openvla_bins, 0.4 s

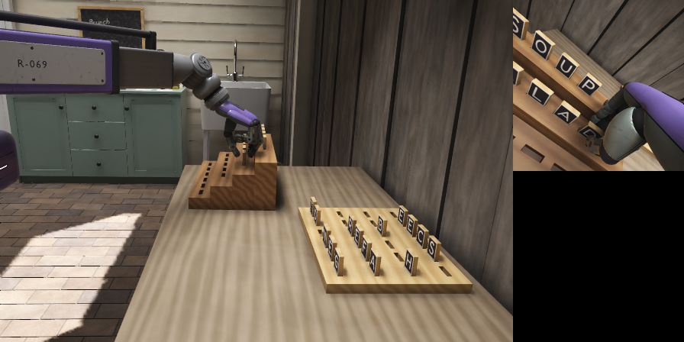R -30 -50 1060, 2 96 29, 100 -3 3, 18, tips 13 29 122, 21 62 123, 4 63 123, -9 31 78, -18 32 70. Base. Camera 382, 3 -96 -29

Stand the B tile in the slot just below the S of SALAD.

128 123 126 128 128 128 56 130 129 128 130 130 128 130 130 128 128 128 128 128 128 128 128 128 128
